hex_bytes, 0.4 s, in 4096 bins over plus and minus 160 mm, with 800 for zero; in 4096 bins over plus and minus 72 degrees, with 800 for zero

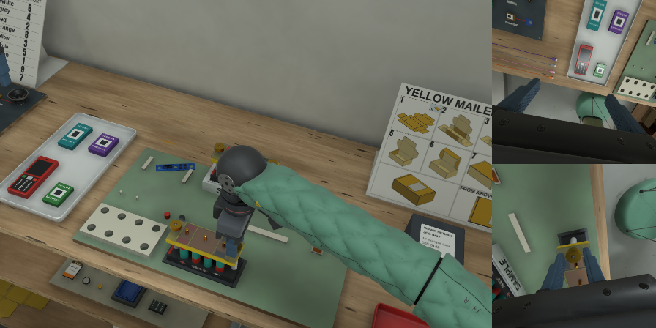R 34 772 575, 0 100 0, -33 0 -95, 31. L -515 577 841, 0 100 0, 94 0 -33, 110. Camera 1689, 5 69 72, 100 -7 0

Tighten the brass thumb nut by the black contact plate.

8037FF8007F47FD36BB90802804800800800801000
